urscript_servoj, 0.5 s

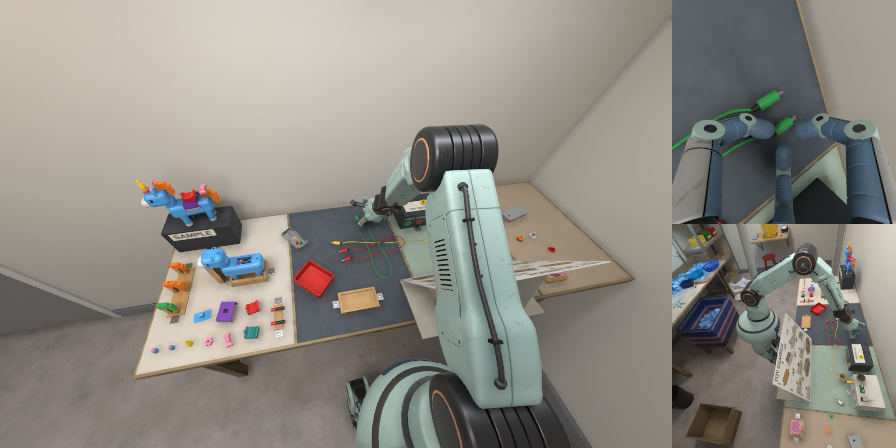R joints 7 50 97 102 9 -56, 632 -46 27, 50 9 -86, 56 -79 25, 25, tips 0 -21 133, 18 10 133, -18 10 132. Torso joints 305. Base. Camera 44 196 748, 61 -11 -78, -18 -98 0
servoj([0.1276, 0.8711, 1.6882, 1.7819, 0.1638, -0.9790])
rq_move(209)
set_thumb([0.000, -0.021, 0.133])
set_index([0.018, 0.010, 0.133])
set_middle([-0.018, 0.010, 0.132])
set_torso([0.305])
set_base([0.000, 0.000, 0.0000])

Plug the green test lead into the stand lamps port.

servoj([0.1302, 0.9140, 1.6685, 1.9130, 0.1638, -1.1178])
rq_move(210)
set_thumb([0.000, -0.020, 0.133])
set_index([0.019, 0.011, 0.133])
set_middle([-0.018, 0.010, 0.133])
set_base([0.000, 0.000, -0.0002])
